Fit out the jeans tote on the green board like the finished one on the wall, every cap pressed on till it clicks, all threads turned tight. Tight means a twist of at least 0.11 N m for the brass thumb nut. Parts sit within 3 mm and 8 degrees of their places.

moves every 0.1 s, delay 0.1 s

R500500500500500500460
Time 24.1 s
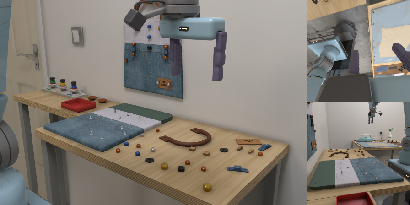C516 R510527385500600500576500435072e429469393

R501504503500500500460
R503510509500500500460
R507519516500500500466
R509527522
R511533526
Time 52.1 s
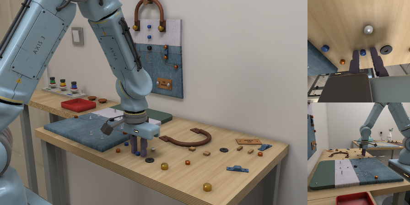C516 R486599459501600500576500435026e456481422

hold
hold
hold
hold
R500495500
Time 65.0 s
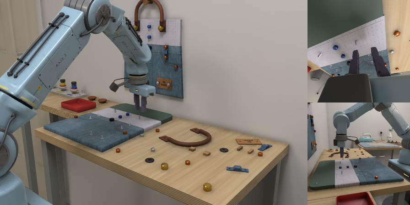C516 R487586522501600501562500422028e458498454

R533501459499513500500e512494476
R533501459500512500500
R534501457500513500500
R533501458500513500500
R533501458500513500500
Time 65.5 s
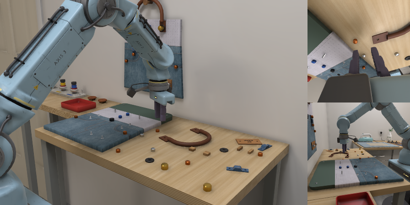C516 R505586498500600500541500409028e464494441

R533501458500513500500
R532501459500512500500
R533500459500512500500
R534500457499513500500
R532501458499513500500
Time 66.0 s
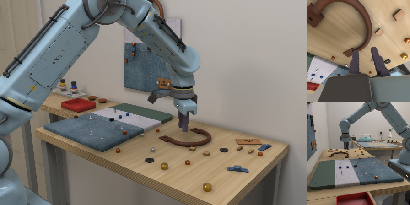C516 R524586475500600500518500402028e469493430

R533501458500513500500e515505480
R534501458500513500500e516507480
R533501458500513500500
R532502460500512500500
R532503460500512500500
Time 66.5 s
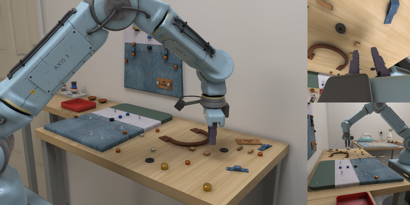C516 R542587452500600500493500400028e477496420

R529507463500512500500
R521515473500508499500
R511523486500504500500
R504522495500502500500
R501516499
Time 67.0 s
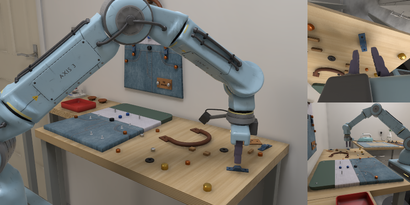C516 R555593435500600500476500403028e485504415

R500511500
R500509500
R500505500
hold
hold
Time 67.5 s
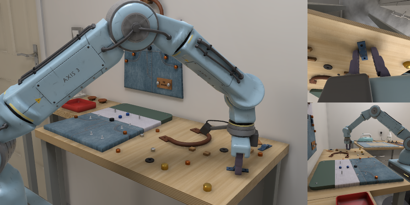C516 R555599435500600500476500403028e487506415

hold
hold
R500500500500500500472
hold
hold
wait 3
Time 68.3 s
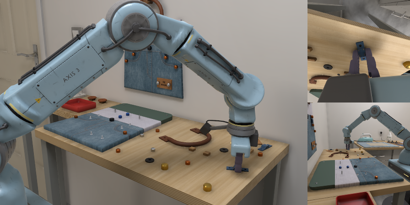C516 R555599435500600500476500403015e487506415

R500495500
R500486500
R495477505500498500500
R486472512500496500500
R476476521500494500500
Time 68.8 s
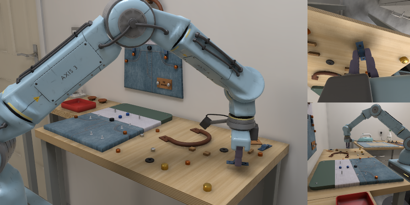C516 R554594435500600500477500403014e485503415

R467489529500491500500e480482507
R461498535500489500500e481484510
R459500536500488500500e481485513
R459500536500488500500e481487514
R459500536500489500500e482489514
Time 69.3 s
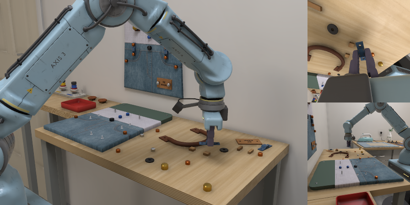C516 R536587452501600500494500400014e474493420

R460500535500489500500
R459500536500489501500
R459500536500488501500
R459500536500488500500
R460500535500489500500
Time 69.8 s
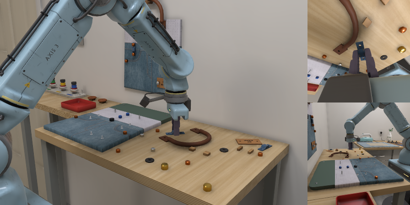C516 R514587472500600500516500401014e464488428

R460500535500489500500
R460500536500489500500
R459499537500488500500
R459500536500488500500
R460500535500489500500e490503516
